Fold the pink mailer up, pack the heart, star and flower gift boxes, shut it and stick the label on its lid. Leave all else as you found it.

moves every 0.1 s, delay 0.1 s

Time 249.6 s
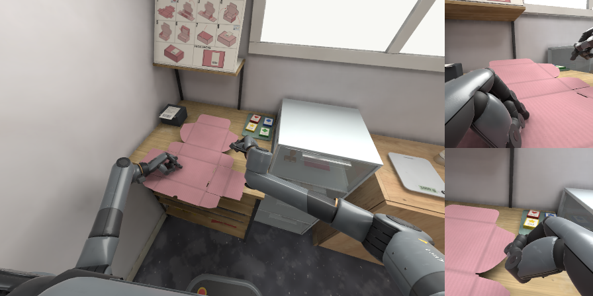C547 R516637376456582537546486587000t535552587i524549624m506544579r487540576e590598275 L449654365572568511472543414000t524457581i524453624m506456575r487460567e422621255

Rt491497496i500502501r500500495
R502506509t491497495i500503501m500500499r500501496
R507516523500498500500t491497496i500504501
R510523534500497500500t491497495
R513525537499497500500t492497496i501509504
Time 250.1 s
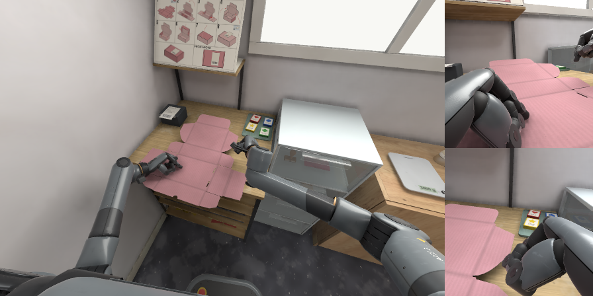C547 R518641382455582536545486588000t534545586i523539620m506544575r487540567e588598277 L449654365572568511473543414000t524457581i523453624m506456575r487460567e422621255

R511523537499497500500t496499497i500505502e484493517
R506520536500497499500t497499498 Li500505498
R498515534500498499500
R487508529t498500499
R481494521t499501500i500499500
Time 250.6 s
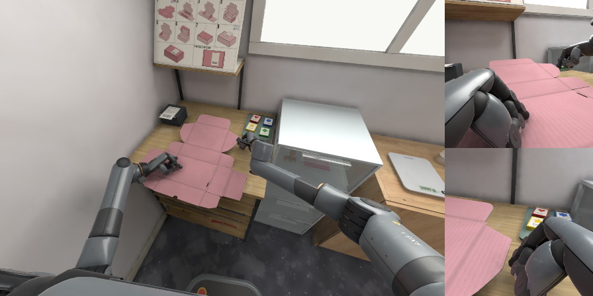C547 R521650400454582533540486590000t525543581i524548624m506544575r487540567e574595287 L449654365572568511472543414000t524457581i523453624m506456575r487460567e422621255

R482477509i500503502
R484464497i500502501e513487505
R485460487i500498499
R484461481i500495498 L501515497
R483464476i500497499 L501515497i499506497
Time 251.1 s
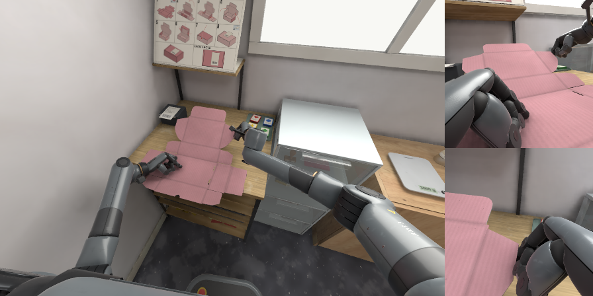C547 R513634399454582534541486590000t524544581i524548624m506544575r487540567e580590288 L448654365572569512473543414000t524456581i524451624m506456575r487460567e422621255

R482467472i500500501e517494496 Li499507497
R481471468i500499500e514495496 L501515497
R480476464i500497499e511499494
R480481462e508503493 L502515498
R480487460e506505493
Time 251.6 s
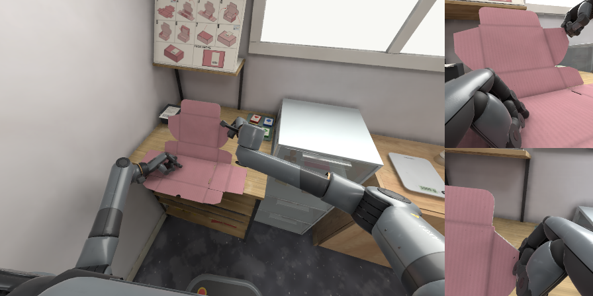C547 R505618381454582534541486590000t524544581i524548624m506544575r487540567e587590285 L448655365572568512473543414000t524456581i524451624m506456575r487460567e422621255

R479492458i500496499e503508492
R479498457e501510491
R479503457e500512491 L501515497i499506497
R480510458i500496499e498514490
R482515460e497515488
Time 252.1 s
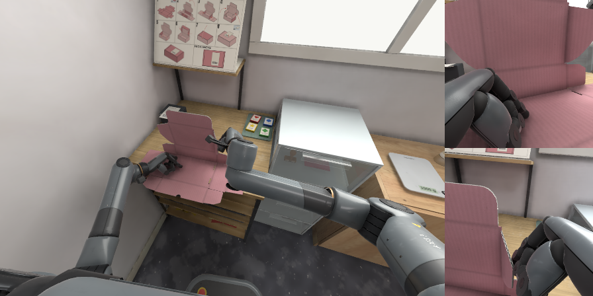C547 R495616358454582534541485590000t524544581i523547624m506544575r487540567e587595280 L448654365572568512473543414000t524456581i524451624m506456575r487460567e422621255

R484518462e496515487
R486521466e496514487
R488519475e497511490
R493511488 Li500506497
R499499505
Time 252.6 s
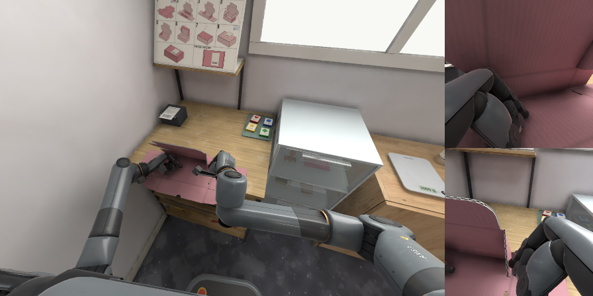C547 R489625341454582534541486590000t524544581i523547624m506544575r487540567e586601274 L448655365572569512473543414000t524456581i524451624m506456575r487460567e422621255

R507487524i500497499 Li500505497
R514481538e507484512
R518482544e508482513
R520486545e507484511
R521493545i500499499e506486509
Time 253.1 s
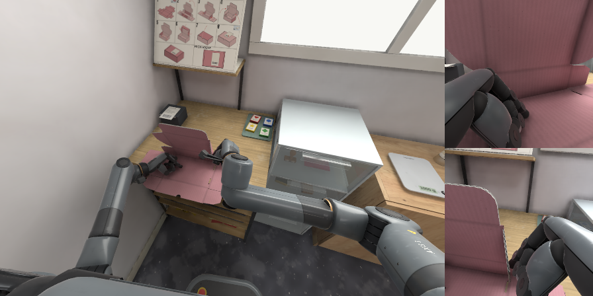C547 R495617356454582533540486590000t524543581i523546623m506544575r487540567e588594280 L448655365572568512473543414000t524456581i524450625m506456575r487460567e422621255

R523500545e506487507
R526507543e506490504
R529514538i500501500e507494500
R533523530e509499494
R534530520i500502501e510503489
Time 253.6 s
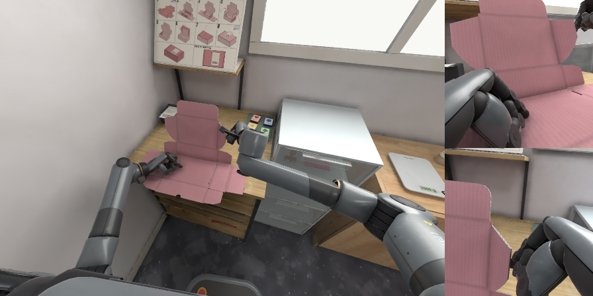C547 R510620378454582533540486590000t524543581i523546623m506544575r487540567e592589281 L448654365572568512473543414000t524456581i524450625m506456575r487460567e422621255

R535535511e512506485
R529530505i500501500
R514517502i500499500 Li500505498
hold
hold
